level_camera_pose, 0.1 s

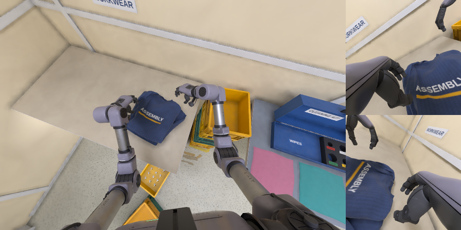R 55 641 363, -14 99 0, -65 -9 75, 52, tips 15 13 124, 23 80 125, 5 81 125, -14 80 122, -35 81 110. L -238 646 306, 11 99 11, -20 13 -97, 47, tips 15 -16 124, 23 -78 125, 5 -78 125, -14 -78 122, -35 -78 110. Base. Camera 834, 0 93 36, 100 0 0
R514660341486599500435491575052t500500500i500500500m500500500r500500500l500500500 L440662326511599511480513403047t500500500i500500500m500500500r500500500l500500500 B500500500

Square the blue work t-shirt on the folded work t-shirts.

R513660341486599500435491575052 L440662326511599511480514403047 B501518480
